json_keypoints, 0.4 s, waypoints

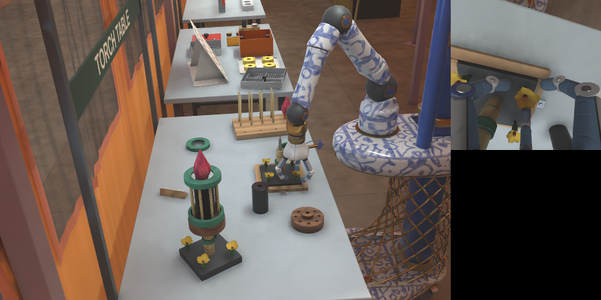R 395 179 37, 1 -1 -100, 27 96 0, 54, tips 0 -35 136, 30 17 136, -30 17 136. Base. Camera 618 1648 985, 1 -87 -49, -100 2 -6
{"arm": {"points": [393.5, 179.7, 157.1, 384.8, 143.6, 37.2, 405.0, 214.4, 37.0], "thumb": [0.0, -35.2, 136.3], "index": [30.2, 17.0, 136.4], "middle": [-29.9, 17.4, 136.4]}, "base": [0.0, 0.0, 0.000]}

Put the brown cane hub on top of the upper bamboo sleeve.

{"arm": {"points": [393.1, 178.9, 201.8, 384.3, 142.5, 82.0, 404.6, 213.6, 81.7], "thumb": [0.0, -35.3, 136.8], "index": [30.6, 17.0, 136.5], "middle": [-30.2, 17.5, 136.5]}}
